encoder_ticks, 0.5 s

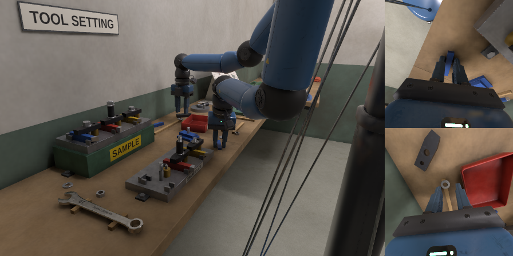R joints 9 29 58 0 -88 -99, 598 -299 58, 0 0 -100, -100 0 0, 33. L joints -50 1 90 3 -79 -16, 332 -102 16, 9 -19 -98, 91 41 0, 22. Torso joints 826. Base. Camera 46 718 375, 41 -85 -33, -90 -44 3
2152,2380,2712,2049,1051,920,33,1481,2057,3069,2085,1150,1866,22,826,0,0,2048

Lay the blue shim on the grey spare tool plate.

2153,2381,2711,2049,1051,920,33,1481,2058,3067,2085,1152,1866,6,826,0,0,2048
